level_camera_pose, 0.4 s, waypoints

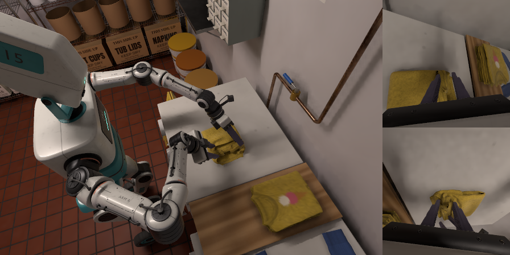R -1 900 491, 46 84 28, -27 -17 95, 40. L 113 902 541, 51 80 -32, 31 -52 -80, 36. Base. Camera 947, -9 82 57, 99 11 0
R500725373546584528473483595040 L528725385551580468531448420036 B500500500

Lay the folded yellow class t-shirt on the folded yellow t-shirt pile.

R499719374547586518473495596060 L527719387550581469531450419056
